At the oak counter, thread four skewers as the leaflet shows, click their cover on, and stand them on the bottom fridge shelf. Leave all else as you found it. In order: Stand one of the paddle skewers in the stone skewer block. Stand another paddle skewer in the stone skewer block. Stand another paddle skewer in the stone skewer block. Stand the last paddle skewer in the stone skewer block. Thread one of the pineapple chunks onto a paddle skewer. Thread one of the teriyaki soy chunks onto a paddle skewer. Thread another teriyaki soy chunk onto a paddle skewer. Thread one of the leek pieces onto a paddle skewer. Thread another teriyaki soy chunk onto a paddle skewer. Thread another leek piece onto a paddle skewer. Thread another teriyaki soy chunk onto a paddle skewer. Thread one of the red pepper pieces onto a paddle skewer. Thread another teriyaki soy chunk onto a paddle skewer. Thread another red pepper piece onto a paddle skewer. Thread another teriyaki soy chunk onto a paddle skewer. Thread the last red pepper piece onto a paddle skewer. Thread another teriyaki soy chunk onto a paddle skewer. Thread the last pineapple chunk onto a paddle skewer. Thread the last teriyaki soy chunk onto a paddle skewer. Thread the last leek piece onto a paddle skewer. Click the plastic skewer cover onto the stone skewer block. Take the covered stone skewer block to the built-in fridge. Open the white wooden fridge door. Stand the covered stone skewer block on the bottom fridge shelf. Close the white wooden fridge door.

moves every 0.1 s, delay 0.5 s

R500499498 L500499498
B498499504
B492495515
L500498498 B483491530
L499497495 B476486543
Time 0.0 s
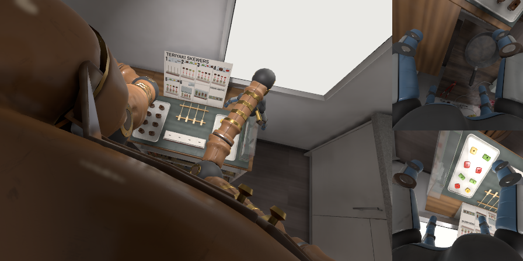C566 R564703363500600500419500558195t500390679i609500679m500609679r391500679e511641273 L366704415500600500581500442195t500610679i610500679m500390679r390500679e453644356 E536566

B470482554
B465479564
B461477570
B461476572
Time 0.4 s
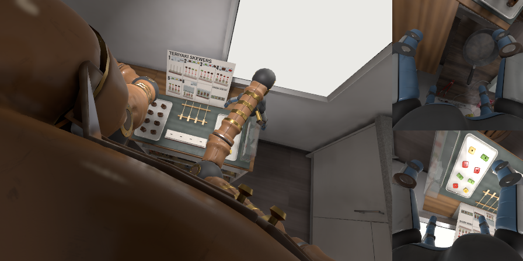C566 R564704362500600499419500558195t500390679i609500679m500609679r391500679e511641272 L366704414499600499581500442195t500610679i610500679m500390679r390500679e453644356 E536566

B462477571
B464478567
B467480560
B473484550
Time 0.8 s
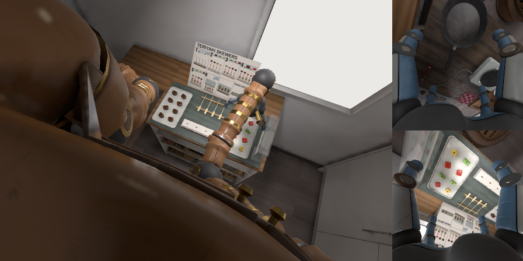C566 R564703362500600500419500558195t500390679i609500679m500609679r391500679e512641274 L366704414500600500581500442195t500610679i610500679m500390679r390500679e457644359 E536566

B480489538
B488493524
B495497509
hold
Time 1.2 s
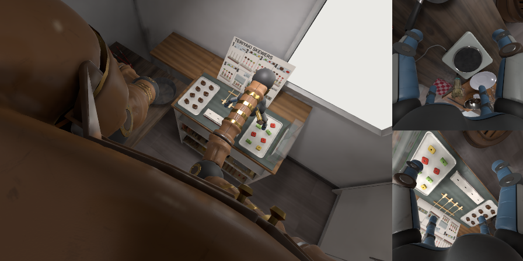C566 R565703363500600500419500558195t500390679i609500679m500609679r391500679e513641276 L367704415500600500581500442195t500610679i610500679m500390679r390500679e457644360 E536566

hold
hold
hold
hold
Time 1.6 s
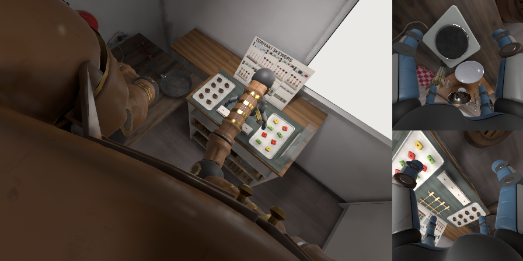C566 R565703364500600500419500558195t500390679i609500679m500609679r391500679e512640276 L367704416500600500581500442195t500610679i610500679m500390679r390500679e454644359 E536566

hold
hold
hold
R501500500
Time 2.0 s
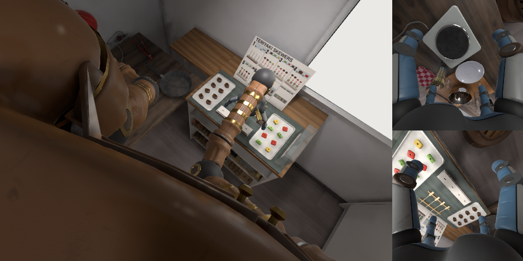C566 R564704363500600499419500558195t500390679i609500679m500609679r391500679e511640273 L366704415500600500581500442195t500610679i610500679m500390679r390500679e452644356 E536566

R502499501501499499500t500503500i497500500m500497500r503500500 L500499501501501501500t500497500i497500500m500504500r503500500
R507496511505497497500t500509500i491500500m500491500r509500500 L496497510504503505500t500491500i491500500m500509500r509500500
R513493522509496495500t500512500i488500500m500488500r512500500 L493496519507505509500t500488500i488500500m500512500r512500500
R516492527510495494500t500510500i489500500m500489500r511500500 L492496523508506510500t500490500i489500500m500511500r511500500
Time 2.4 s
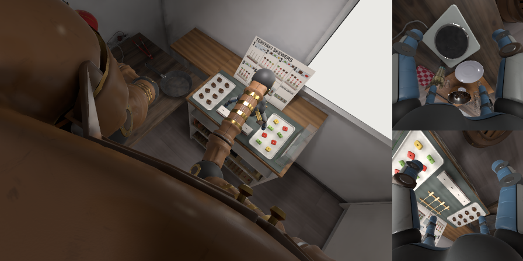C566 R564703363500600500419500558195t500390679i609500679m500609679r391500679e511641274 L367704415500600500581500442195t500610679i610500679m500390679r390500679e453644357 E536566

R516493528511494494500t500507500i489500500m500489500r511500500e507499506 L492496524509506511500t500492500i489500500m500511500r511500500
R516493528511494494500t500505500i489500500m500489500r511500500e506499505 L492497524509506511500t500495500i489500500m500511500r511500500
R516492528511494494500t500505500i489500500m500489500r511500500e507501505 L492497524509507511500t500495500i489500500m500511500r511500500
R515492528511494494500t500506500i489500500m500489500r511500500e508502504 L491496524509507511500t500494500i489500500m500511500r511500500
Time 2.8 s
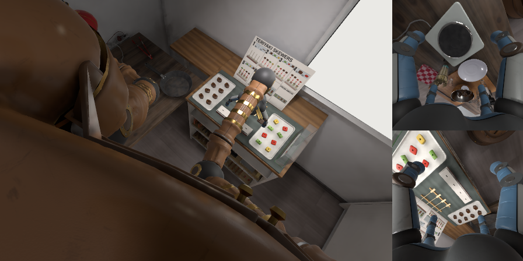C566 R566703367503600504417500555187t500397679i603500679m500603679r397500679e512641273 L365704419495600504579506439187t500604679i603500679m500397679r396500679e453645356 E536566

R516492528512495493500t500508500i489500500m500489500r511500500e509502503 L491496524510506511500t500493500i489500500m500511500r511500500
R516491529512494493500t500508500i489500500m500489500r511500500e509502503 L493495525510507512500t500492500i489500500m500512500r511500500
R516490529512494493500t500509500i489500500m500489500r511500500e510502503 L497492527511507512500t500491500i488500500m500512500r512500500
R516486531513494492500t500509500i489500500m500489500r511500500e510503502 L501488531513507513500t500491500i488500500m500512500r512500500
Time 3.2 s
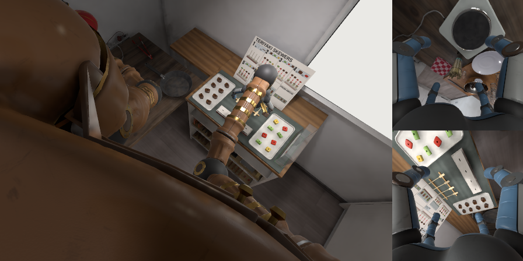C566 R573700380510598519412500548163t500407679i589500679m500589679r411500679e515641276 L361703430480597516571525434163t500593679i589500679m500411679r410500679e455646354 E536566

R516483533514493491500t500509500i495500500m500495500r505500500e510503502 L505484533514508513500t500491500i488500500m500512500r512500500
R516483533515493490500t500509500i495500500m500495500r505500500e510503502 L507482534514509513500t500491500i488500500m500512500r512500500
R515482534515493490500t500509500i497500500m500497500r503500500e511502503 L507482535514508514500t500491500i488500500m500512500r512500500
R515481534515493490500t500500499i498500500m500498500r502500500e513502504 L508482535515508514500t500489500i488500500m500512500r512500500
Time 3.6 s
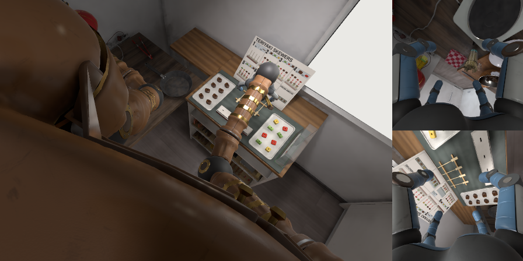C566 R580696394517592535408502540141t500416679i576500679m500576679r424500679e519642277 L357701443467589531558545432141t500584679i577500679m500424679r423500679e457649352 E536566

R516479533516492489500t500509499i484500498m500484498r516500498e515503503 L512479535516509514500t500488500i488500500m500512500r512500500
R516476533517492488500t500503500i499500500m500499500r501500500e516505501 L521473534518510515500t500488500i487500500m500513500r513500500
R515472532519492487500t500508500i492500499m500492499r508500499e517506500 L530467533520510515500t500488500i487500500m500513500r513500500
R515471530519492486500t500501500i507500500m500507500r493500500 L534464531521510515500t500487500i487500500m500513500r513500500
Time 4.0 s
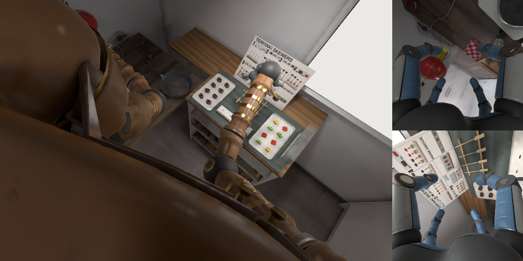C566 R587690410524581554405507531122t500427679i568500679m500568679r432500679e523643279 L358694459457574551539567436115t500573679i562500679m500438679r438500679e460652348 E536566

R515471527519493486500i505500500 L536463528522510515500t500487500i487500500m500513500r513500500
R514472522519493486500 L540463521522509514500t500487500i487500500m500513500r513500500
R512472516519494486500t500499500 L543462514522508512500t500487500i487500500m500513500r513500500
R512473510519495486500 L545461507522507511500t500487499i486500499m500513499r514500499
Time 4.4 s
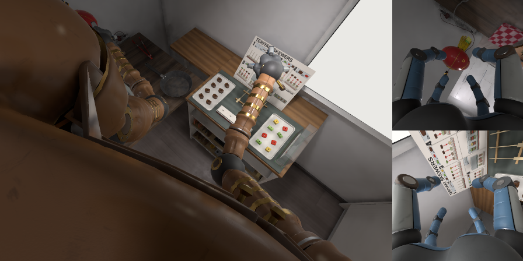C566 R594680426528562573404517523107t500434679i560500679m500560679r440500679e529644280 L364683476451550572515586451087t500559679i548500679m500453679r452500679e462655343 E536566

R512474505519495487500 L545462501521506510500t500487499i493500499m500507499r507500499
R512478500517495488500 L545464497520506508500t500487499i494500499m500506499r506500499
R511481496516496489500 L542467495518505507500t500489500i497500500m500503500r503500500
R509484493514497491500 L535472493514504505500t500495497i488500495m500512495r512500495
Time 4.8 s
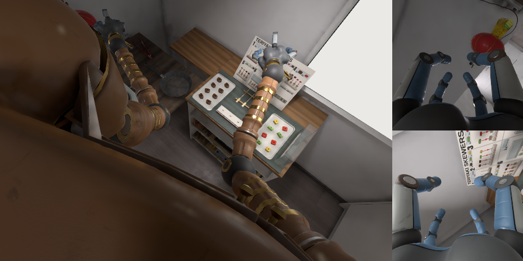C566 R600666440530531590408533519111t500435679i565500679m500565678r434500678e540649279 L383664489456511589489598482051t500540679i531500680m500469680r469500680e463660334 E536566

R508487490512498493500 L531475493512503504500t500500501i499500500m500501500r502500500
R508489486511498493500 L529476493510503502500t500498499i497500498m500503498r503500498
R508489483511497494500 L530473494508504501500t500488495i486500492m500514492r514500492
R510487480511496496500 L533468499505506501500t500499501i503500502m500497502r497500502
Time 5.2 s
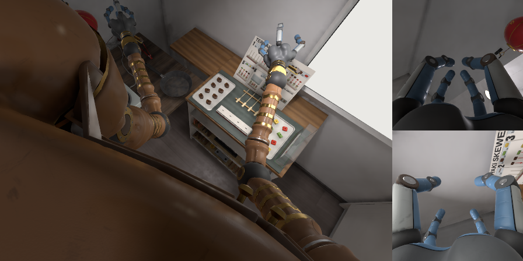C566 R605656442528506596413543522112t500435679i566500679m500566678r434500678e551653275 L399650490462484591477597508029t500526678i523500679m500477679r477500679e463663329 E536566

R510487478510496497500 L537466504502508500500t500500501i499500500m500501500r501500500
R507489483506496499500 L533469507498509500500t500495497i492499495m500509495r508499495
R504491488503496501500 L527474510496510500500t500501501i505500502m500495502r495500502
R502489492502496502500 L521479509495510500500
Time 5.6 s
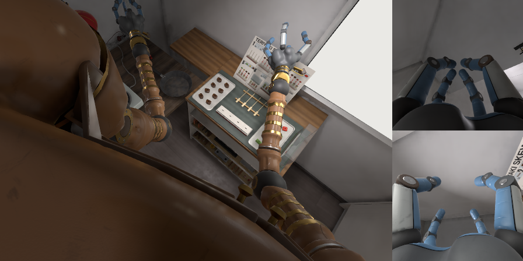C566 R609649438524485596417549529112t500435679i566500679m500566678r434500678e568658268 L415637488468467589474593525015t500520677i515500676m500485676r485500676e465665324 E536566

R500492495500496502500 L518483506495509501500
R501493496499497502500 L517486504495508501500
R502493495499497502500 L518485504495509501500
R502492495499497502500 L520484504495509502500
